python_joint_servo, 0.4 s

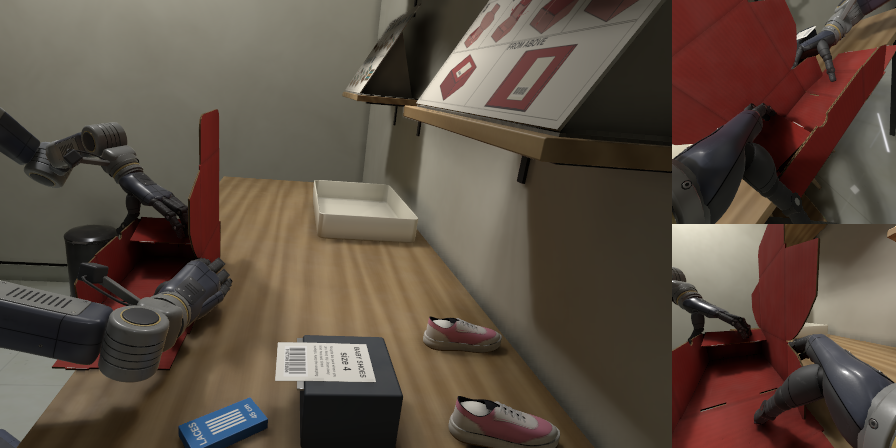R joints 42 52 -55 36 126 -80 -63, 581 -194 840, -10 81 -57, 71 47 53, 96, tips 25 -12 123, 22 107 124, 4 106 125, -13 107 122, -28 105 102. L joints 36 49 -74 99 44 -61 14, 512 15 859, 8 -17 -98, -77 61 -17, 96, tips 16 37 106, 21 -130 107, 5 -130 108, -12 -131 104, -31 -125 83. Torso joints 518. Base. Camera 606 -908 1193, 30 91 -30, 95 -28 9
right.servo_j([0.725, 0.904, -0.960, 0.635, 2.195, -1.394, -1.106])
right.gripper.move(0.096)
right.move_thumb(0.025, -0.012, 0.123)
right.move_index(0.022, 0.107, 0.124)
right.move_middle(0.004, 0.106, 0.125)
right.move_ring(-0.013, 0.107, 0.122)
right.move_little(-0.028, 0.105, 0.102)
left.servo_j([0.631, 0.855, -1.291, 1.730, 0.768, -1.072, 0.237])
left.gripper.move(0.096)
left.move_thumb(0.016, 0.037, 0.106)
left.move_index(0.021, -0.130, 0.107)
left.move_middle(0.005, -0.130, 0.108)
left.move_ring(-0.012, -0.131, 0.104)
left.move_little(-0.031, -0.125, 0.083)
torso.move(0.518)
base.move(0.000, 0.000, 0.000)

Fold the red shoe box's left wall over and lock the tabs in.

right.servo_j([0.713, 0.882, -0.947, 0.614, 2.204, -1.397, -1.160])
right.move_thumb(0.012, -0.015, 0.120)
right.move_index(0.022, 0.104, 0.125)
right.move_little(-0.028, 0.104, 0.102)
left.servo_j([0.667, 0.969, -1.283, 1.592, 1.165, -1.077, -0.231])
left.move_thumb(0.015, 0.036, 0.106)
left.move_middle(0.005, -0.128, 0.109)
left.move_ring(-0.012, -0.130, 0.105)
